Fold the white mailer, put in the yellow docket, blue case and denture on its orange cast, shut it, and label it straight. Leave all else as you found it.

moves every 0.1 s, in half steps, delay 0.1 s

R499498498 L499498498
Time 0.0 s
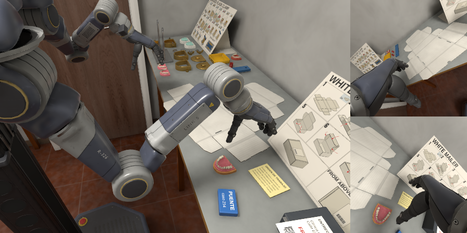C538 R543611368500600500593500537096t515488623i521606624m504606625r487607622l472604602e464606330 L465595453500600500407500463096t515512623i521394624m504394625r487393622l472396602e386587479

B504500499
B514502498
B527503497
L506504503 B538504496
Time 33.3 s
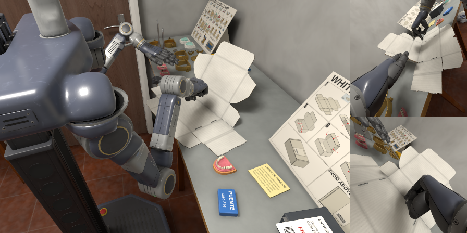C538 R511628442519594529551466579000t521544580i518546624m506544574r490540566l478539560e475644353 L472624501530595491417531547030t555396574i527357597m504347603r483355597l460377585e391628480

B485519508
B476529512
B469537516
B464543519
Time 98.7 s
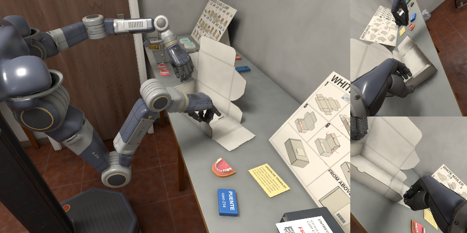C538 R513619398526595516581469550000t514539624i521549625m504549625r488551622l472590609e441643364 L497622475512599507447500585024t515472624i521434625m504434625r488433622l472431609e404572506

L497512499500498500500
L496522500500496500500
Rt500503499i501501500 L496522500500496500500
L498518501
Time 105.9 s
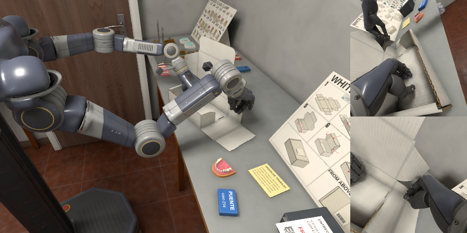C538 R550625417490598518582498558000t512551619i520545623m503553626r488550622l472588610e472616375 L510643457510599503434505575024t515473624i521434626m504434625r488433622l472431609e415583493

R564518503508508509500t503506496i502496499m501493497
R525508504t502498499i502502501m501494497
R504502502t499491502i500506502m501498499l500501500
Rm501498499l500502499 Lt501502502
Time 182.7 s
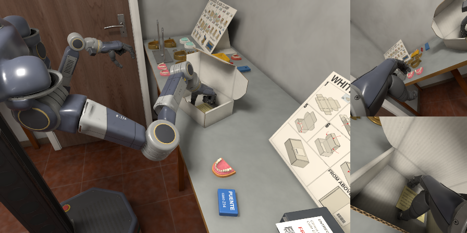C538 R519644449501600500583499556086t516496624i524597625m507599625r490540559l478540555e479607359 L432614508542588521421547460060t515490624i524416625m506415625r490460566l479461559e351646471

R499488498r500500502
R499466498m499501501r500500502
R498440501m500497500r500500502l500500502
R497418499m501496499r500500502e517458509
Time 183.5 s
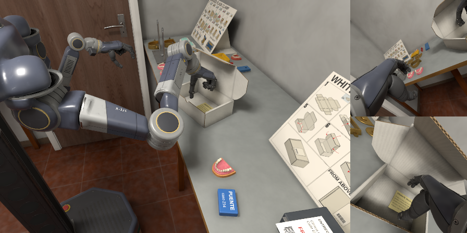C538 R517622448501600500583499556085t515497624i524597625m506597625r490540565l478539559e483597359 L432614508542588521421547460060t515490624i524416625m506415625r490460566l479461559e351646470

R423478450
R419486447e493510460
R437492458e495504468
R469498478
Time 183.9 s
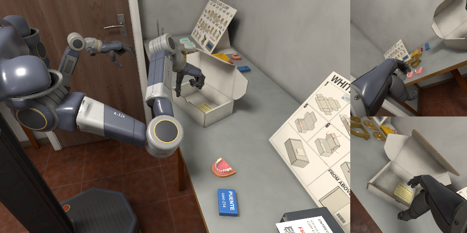C538 R502616438501600501583499556085t515497624i524597625m506597625r490540566l478539559e482598351 L432614508542588521421547460060t515490624i524416625m506415625r490460566l479461559e351646470

R493500495
hold
hold
R509504456500508500500t500501500i500499500m500499500
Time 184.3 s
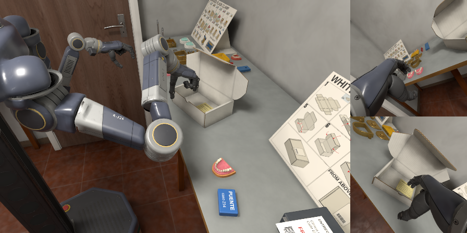C538 R499616436501600500583500556085t515497624i524597625m506597625r490540566l478539559e482598349 L432614508542588521421547460060t515490624i524416625m506415625r490460566l479461559e351646470

R521508412500518500500
R526510393501520502500t500506501i500496501m500497500r500500499
R525512396500520500500t500503500i500497500r500501500e466520420
R525512398500520500500t500505500i500497500e461516423
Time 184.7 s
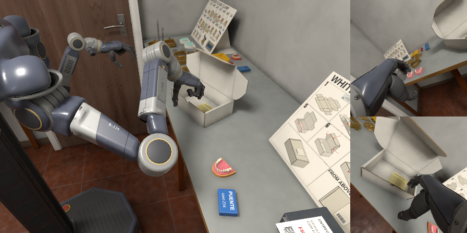C538 R504618418500600501589500545079t515500625i524594626m506595625r490540566l478539559e476603333 L432614508542588521421547460060t515490624i524416625m506415625r490460566l479461559e351646470

R525510398500520500500t500500499m500498500r500500501e456518431 L498500501
R525510398498520501500t500503500i500498500m500497500r500499500e453520435
R525512398498520501500t500501500i500499500m500499500e452516440
R525512398500520500500t500500501m500499500
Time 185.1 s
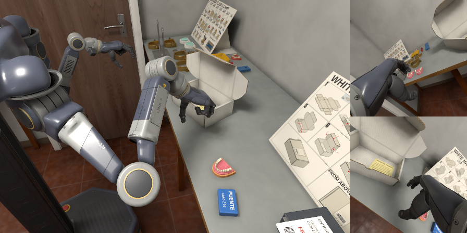C538 R510620395500600500595500531073t515503624i524591625m506592625r490540566l478539559e466607318 L432614508542588521421547460060t515490624i524416625m506415625r490460566l479461559e351646470

R525510398500518500500t500501500
R525510398500518500500t500501500i500499500m500498500
R525510398497520499500i500498500m500497500e450510462
R525510398497520499500t500502500i500497500e452506465
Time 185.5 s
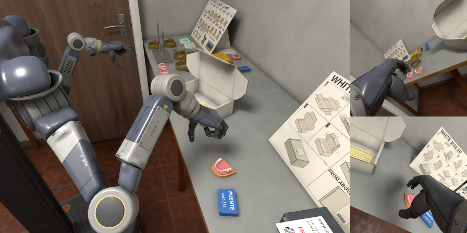C538 R515623376500600501598500519072t515504625i524591625m506591625r490540566l478539559e456611311 L432614508542588521421547460060t515490624i524416625m506415625r490460566l479461559e351646471

R525510398500520500500m500498500e454508471
R525510398500520500500t500504500i500498500m500498500e458506475
R526510400500520500500t500502500i500498500e463504480
R525510403499520498500t500503500i500497500m500498500e467502482
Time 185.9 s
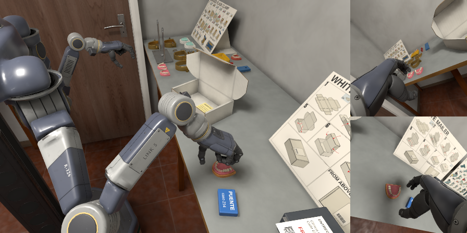C538 R522626350500600500600500502066t515507625i524588625m506588625r490540566l478539559e444613303 L432614508542588521421547460060t515490624i524416625m506415625r490460566l479461559e351646471

R523510411499518498500t500499500i500499500m500499500
R513506442t500499500
R503500477500504500500
R498498497
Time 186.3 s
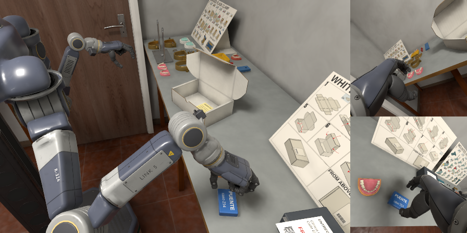C538 R526628335500600501600500492064t515507625i524586625m506587625r490540566l478539559e440613301 L432614508542588521421547460060t515490624i524416625m506415625r490460566l479461559e351646470

hold
hold
hold
R498526501
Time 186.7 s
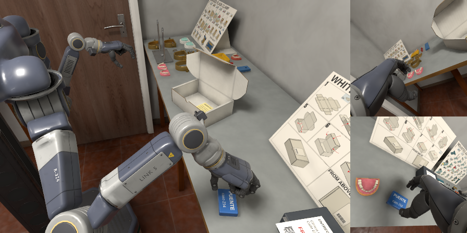C538 R526628335500600501600500491064t515507625i524586625m506587625r490540566l478539559e440613301 L432614508542588521421547460060t515490624i524416625m506415625r490460566l479461559e351646471

R498554501
R497556499500502500500
R497544499
R497538499e485516506
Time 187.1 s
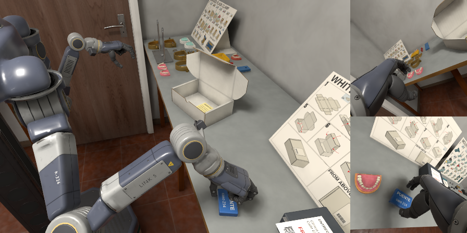C538 R526638335500600501600500491064t515507625i524586625m506587625r490540566l478539559e436620304 L432614508542588521421547460060t515490624i524416625m506415625r490460566l479461559e351646471

R497536502e486512503
R498520501e493508504
hold
R497498499
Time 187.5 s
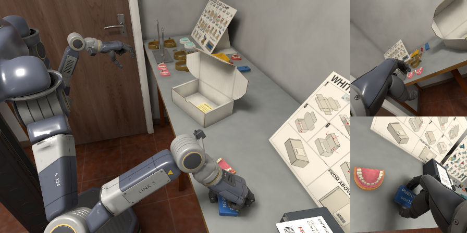C538 R526644335500600501600500490064t515507625i524586625m506587625r490540566l478539559e434621305 L432614508542588521421547460060t515490624i524416625m506415625r490460566l479461559e351646471

Rt500503500i500496500m500496500
Rt500511500i500488500m500488500
Rt500511500i500488500m500488500
Rt500510500i500495500m500493500
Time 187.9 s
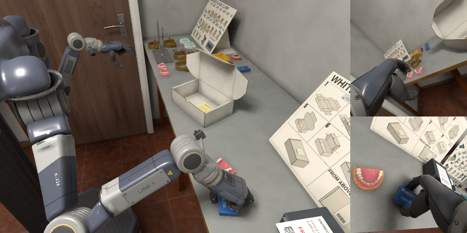C538 R526644335500600501600500490050t515513625i524578625m506579625r490540566l478539559e434621305 L432614508542588521421547460060t515490624i524416625m506415625r490460566l479461559e351646471

Rt500499500m501500500
Rt500506499i499497499m500497499r500501499
Rt501512498i499493499m500494498r500500497l501500497
Rt501517497i499492499m500492498
Rm500492498r500500497
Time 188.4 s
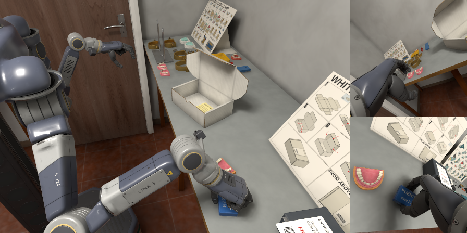C538 R526644335500600501600500490045t515516624i523576625m506576625r490540563l479539557e434621305 L432614508542588521421547460060t515490624i524416625m506415625r490460566l479461559e351646471

Rt501518497i499490499m500490498r500500497l501500498
Rt501517497r500500497l501501498
Rr500500497l500500498
Rr500500497l500500498
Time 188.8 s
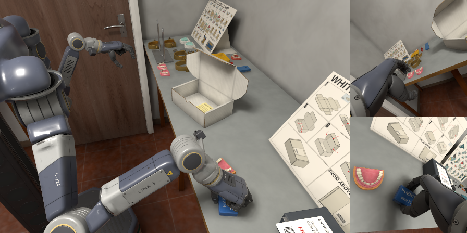C538 R526644335500600501600500490045t515516624i523576626m507576625r490540561l479540555e434621305 L432614508542588521421547460060t515490624i524416625m506415625r490460566l479461559e351646471

hold
R498496501t501518497r500501498l500501498
R498480501
R497460499
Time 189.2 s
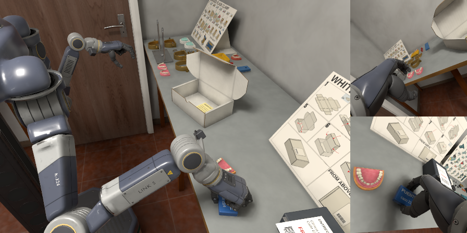C538 R526642335500600500600500490045t515515624i523575626m507575625r490540558l479540552e435621304 L432614508542588521421547460060t515490624i524416625m506415625r490460566l479461559e351646471

R497436499r499501499l500501499
R498416501
R498406501e536444479
R498410501r500502499e535444480
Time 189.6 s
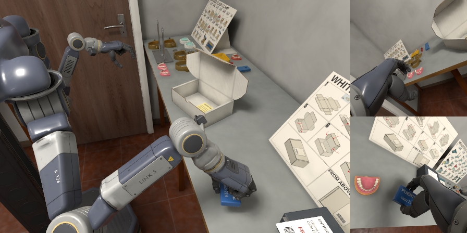C538 R526626335500600500600500490045t515515624i523575626m507575625r490541557l478541551e441612301 L432614508542588521421547460060t515490624i524416625m506415625r490460566l479461559e351646470

R497444499
R497480502
hold
hold
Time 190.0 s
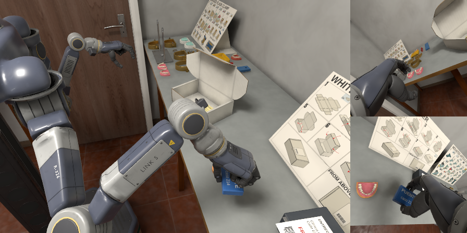C538 R526619335500600501600500490045t515515624i523575626m507575625r490543556l478541551e444608300 L432614508542588521422547460060t515490624i524416625m506415625r490460566l479461559e351646471

R491500544500490500500
R484498590500482500500
R482498609499480498500e538496522
R483498611499478498500e542492525
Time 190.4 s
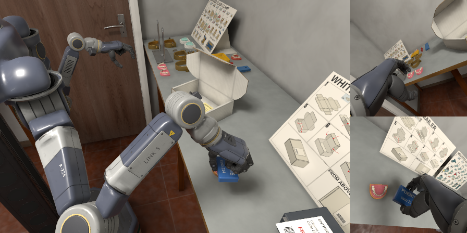C538 R524619347500600501600500499044t515515624i523575626m507575625r490543556l478541551e447608302 L432614508542588521421547460060t515490624i524416625m506415625r490460566l479461559e351646471

R482496609500478500500e547492530
R483498607501480502500e550490536
R483498607500480500500
R483498607500478500500
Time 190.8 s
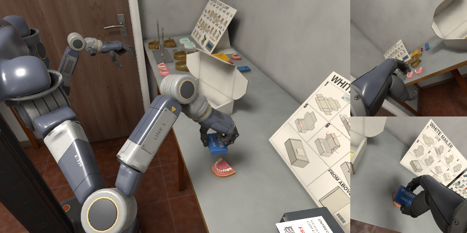C538 R521619371500600500599500515044t515515624i523575626m507575625r490543556l478541551e457606308 L432614508542588521421547460060t515490624i524416625m506415625r490460566l479461559e351646471

R481498608500478500500
R483498607502478499500e548486551
R483498607502480499500e547484554
R482496605502480499500e545484562
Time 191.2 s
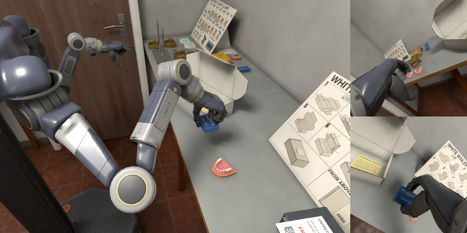C538 R517618398500600500595500533044t515515624i523575626m507575625r490543556l478541551e470603322 L432614508542588521421547460060t515490624i524416625m506415625r490460566l479461559e351646470

R483498607500478500500e543486567
R483498607500478500500e539486572
R483498607502480499500e535482572
R490496603502480499500
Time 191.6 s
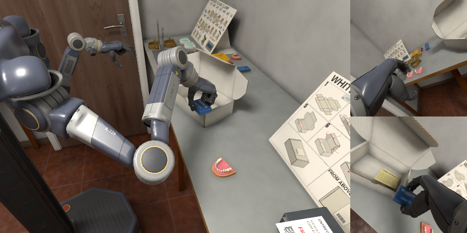C538 R514618419500600500589500546044t515515624i523575626m507575625r490543556l478541551e477601334 L432614508542588521421547460060t515490624i524416625m506415625r490460566l479461559e351646471

R508500595500484500500
R530502584502488499500
R547514565
R553530544
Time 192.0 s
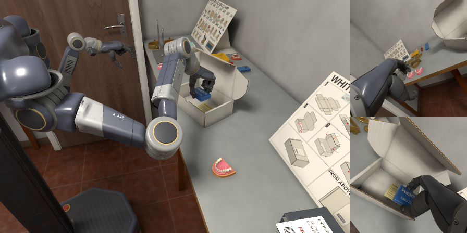C538 R517619439500600500583500556044t515516624i523575626m507575625r490543556l478541551e483597350 L432614508542588521422547460060t515490624i524416625m506415625r490460566l479461559e351646471

R535552521e497514518
R514570504e490528494
R501572495
R500562496
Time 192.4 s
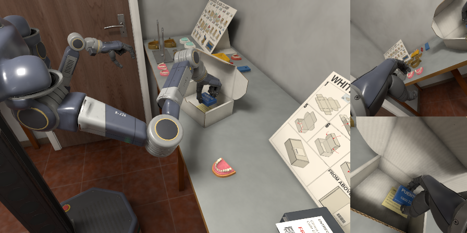C538 R523633443500600500583500556044t515515624i523575626m507575625r490543556l478541551e481602354 L432614508542588521421547460060t515490624i524416625m506415625r490460566l479461559e351646470

R499548498
R499534498i500491498m499491497
R499518498
hold
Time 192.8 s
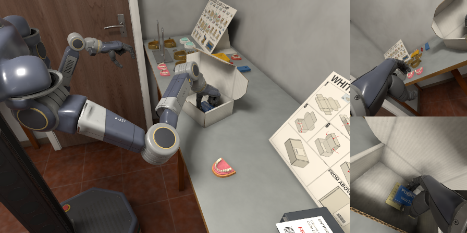C538 R524642443500600500583500555044t515515624i524575625m506575625r490543556l478541551e479606354 L432614508542588521421547460060t515490624i524416625m506415625r490460566l479461559e351646470

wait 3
R497498499t500513498i500493499m500493499
Rt500505500i500498500m500498500
Rt500499500i500501500m500501500
Rt500498500i500502500m500502500
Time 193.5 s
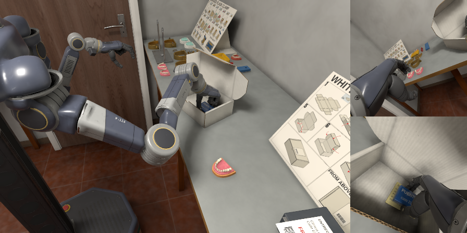C538 R524642443500600500583500555045t515515624i524575625m506576625r490543556l478541551e479606354 L432614508542588521421547460060t515490624i524416625m506415625r490460566l479461559e351646470

Rt500497500i500503500m500503500
Rt500496500i500504500m500504500
Rt500496500i500507500m500506500r500498504l500500503
Rt500498500m500505500r500499504l500499503
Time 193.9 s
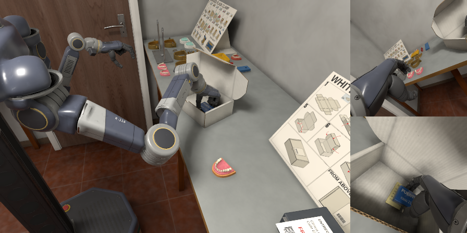C538 R524642443500600500583500555054t515510624i524580625m506580625r490543556l478541551e479606354 L432614508542588521421547460060t515490624i524416625m506415625r490460566l479461559e351646470

Rr500498507l501498506
Ri499501500
R499494498r500499505l500500503
R499476498r500500502l500500502
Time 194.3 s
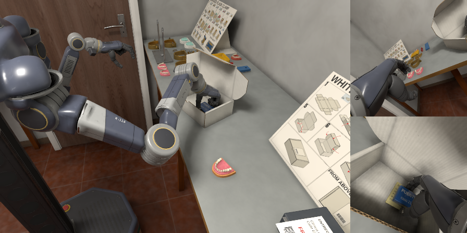C538 R524641443500600500583500555060t515509624i524584625m506584625r490540564l479539558e479606354 L432614508542588521421547460060t515490624i524416625m506415625r490460566l479461559e351646470

R497456499r500500502
R497434499e516464507
R496418498l500500501e517456506
R481418488e513460499
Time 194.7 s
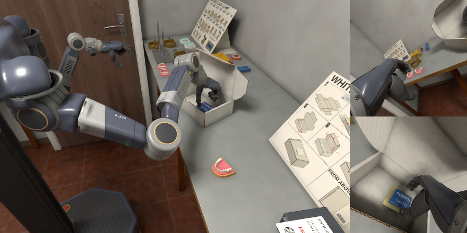C538 R524628443500600500583499555060t515509624i523584625m506584625r490540566l479539559e482599355 L432614508542588521421547460060t515490624i524416625m506415625r490460566l479461559e351646470

R464428477
R446452462
R429476453
R423486450e491510457
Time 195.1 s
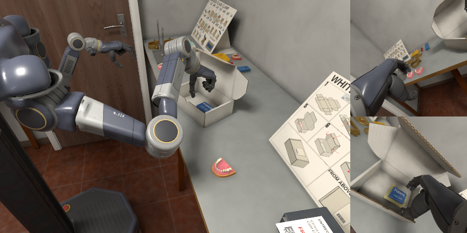C538 R515618437501600501583499555060t515509624i523584625m506584625r490540566l478539560e483596351 L432614508542588521421547460060t515490624i524416625m506415625r490460566l479461559e351646470

R428488454e492506461
R455494470
R484498488
hold
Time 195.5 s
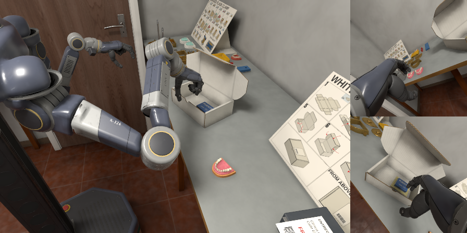C538 R503616429501600501583499555060t515509624i523584625m506584625r490540566l478539560e481598343 L431614508542588521422547460060t515490624i524416625m506415625r490460566l479461559e351646470

hold
hold
hold
R513506458t500499500i500501500m500502500
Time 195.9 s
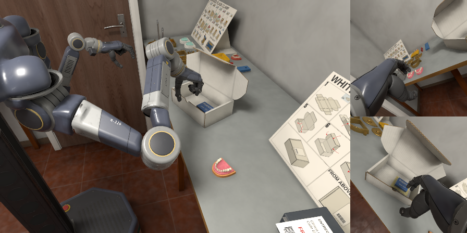C538 R503616429500600500583500555060t515509624i523584625m506584625r490540566l478539560e481598343 L432614508542588521421547460060t515490624i524416625m506415625r490460566l479461559e351646470

R528516417500502500500t500498500i500502500m500503500
R534518398e458524415
R534518398500502500500t500497500i500502500m500502500
R535518399500502500500i500502500
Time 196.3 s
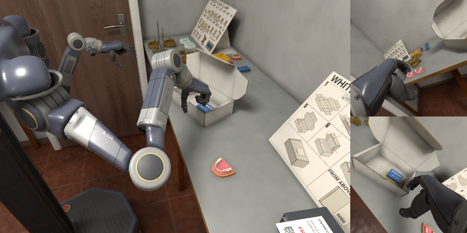C538 R510620409500600500584499554064t515507624i523586625m506587625r490540566l478539560e473604326 L432614508542588521421547460060t515490624i524416625m506415625r490460566l479461559e351646470

R534518402500504500500t500498500i500503500m500502500
R534518402e448520445
R533518400t500498500i500502500m500502500e449514451
R533516400500502500500m500502500e453512458
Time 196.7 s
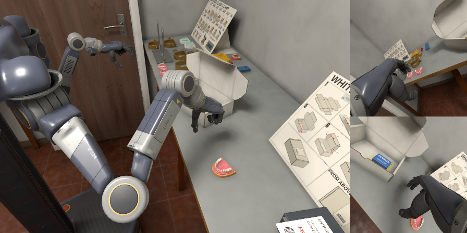C538 R518624388500600500585500553069t515505625i523589625m506589625r490540566l478539560e461609314 L432614508542588521421547460060t515490624i524416625m506415625r490460566l479461559e351646470

R534516402500504500500t500497500i500502500m500503500e457510465
R533516405m500502500e461508472
R529514414500502500500e466506478
R517510444
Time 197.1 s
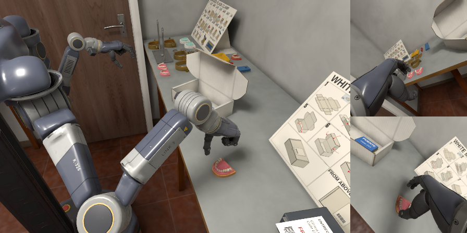C538 R525627369500600500586500551073t515503625i523591625m506591625r490540566l478539560e453611308 L432614508542588521421547460060t515490624i524416625m506415625r490460566l479461559e351646471

R506504478
hold
R498498501
hold
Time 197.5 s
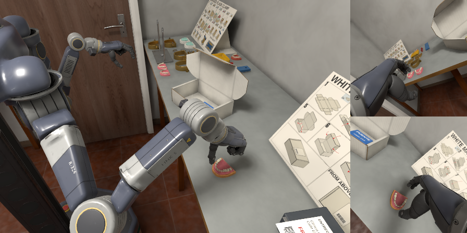C538 R527628364500600501586500551073t515502625i523591625m506591625r490540566l478539560e451611306 L432614508542588521421547460060t515490624i524416625m506415625r490460566l479461559e351646471

hold
R496526500499502498500
R496552500
R497554502500502500500
R497546499
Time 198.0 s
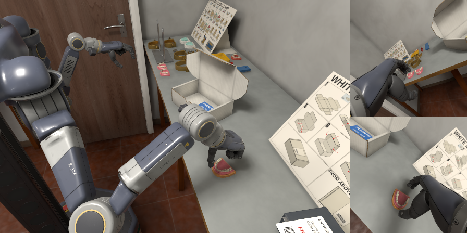C538 R527634364501600500586499550073t515502625i523591625m506591625r490540566l478539560e448615307 L432614508542588521421547460060t515490624i524416625m506415625r490460566l479461559e351646471

R497540499
R498536501e488512502
R498520501e494504501
hold
